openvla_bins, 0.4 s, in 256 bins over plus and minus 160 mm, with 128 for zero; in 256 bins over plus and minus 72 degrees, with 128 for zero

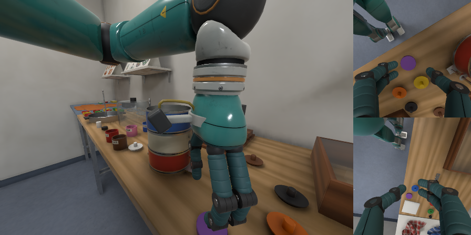R 336 -7 -187, 0 97 24, 53 -20 83, 24, tips 0 -21 145, 12 20 146, -12 20 147. L 46 111 184, -2 97 26, -21 -26 94, 58, tips 0 38 146, 12 -37 146, -12 -37 146. Base. Head 46 14. Camera 230, 0 -97 -25

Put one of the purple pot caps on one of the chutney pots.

128 128 128 128 128 128 49 128 128 128 128 128 128 128 128 128 133 142 127 128 133 130 118 128 128 128 128 128 128 128 128 128 128 128 128 128 128
